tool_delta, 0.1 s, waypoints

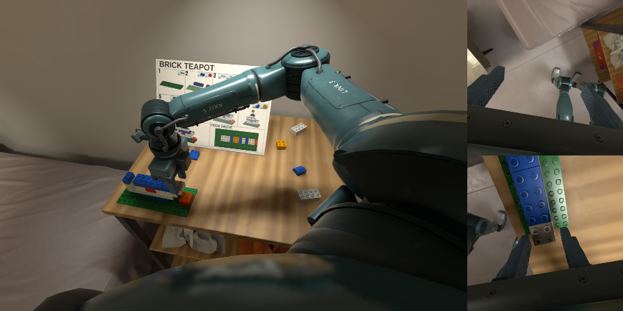R -150 444 326, -1 100 0, 21 0 98, 43. L -548 243 20, 0 100 0, 78 0 63, 110. Base. Head -39 46. Camera 540, 0 72 69, 100 0 0

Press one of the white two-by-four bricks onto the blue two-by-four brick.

R399545485500499501507 L500500501 B500500500 E501500
